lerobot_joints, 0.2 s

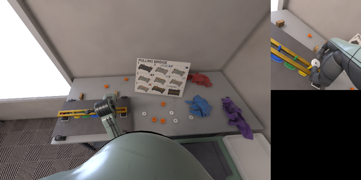R joints -39 0 134 -15 -98 18, 438 245 144, 2 1 -100, 97 24 2, 13, tips 23 34 128, 24 78 130, 8 53 78, -13 50 70. Torso joints 715. Base. Head 10 53. Camera 103 13 828, 60 10 -80, 17 -98 0
{"j1.pos": -39.1, "j2.pos": -0.2, "j3.pos": 134.1, "j4.pos": -15.3, "j5.pos": -98.3, "j6.pos": 18.3, "grip.pos": 11, "thumb_x.pos": 22.5, "thumb_y.pos": 33.5, "thumb_z.pos": 128.4, "index_x.pos": 23.6, "index_y.pos": 78.4, "index_z.pos": 130.4, "middle_x.pos": 7.9, "middle_y.pos": 52.9, "middle_z.pos": 78.4, "ring_x.pos": -13.3, "ring_y.pos": 49.9, "ring_z.pos": 69.7, "t1.pos": 715.3, "forward.pos": 0.0, "left.pos": 0.0, "turn_left.pos": 0.0, "pan.pos": 10.0, "tilt.pos": 52.8}

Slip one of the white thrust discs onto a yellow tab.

{"j1.pos": -39.1, "j2.pos": -0.2, "j3.pos": 133.9, "j4.pos": -15.3, "j5.pos": -98.2, "j6.pos": 18.3, "grip.pos": 8, "thumb_x.pos": 22.3, "thumb_y.pos": 35.6, "thumb_z.pos": 127.4, "index_x.pos": 24.2, "index_y.pos": 74.7, "index_z.pos": 129.2, "middle_x.pos": 7.9, "middle_y.pos": 52.5, "middle_z.pos": 79.0, "ring_x.pos": -13.3, "ring_y.pos": 49.8, "ring_z.pos": 70.5, "t1.pos": 715.2, "forward.pos": 0.0, "left.pos": 0.0, "turn_left.pos": 0.0, "pan.pos": 9.9, "tilt.pos": 52.8}
